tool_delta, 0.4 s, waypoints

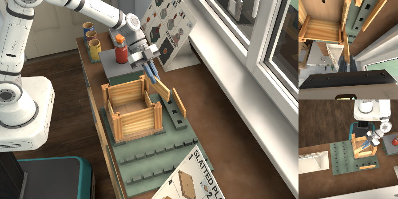R 7 887 922, 44 68 -58, 80 1 60, 7. Camera 1138, -1 73 68, 100 2 0

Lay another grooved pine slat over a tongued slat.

R536503479527490523493
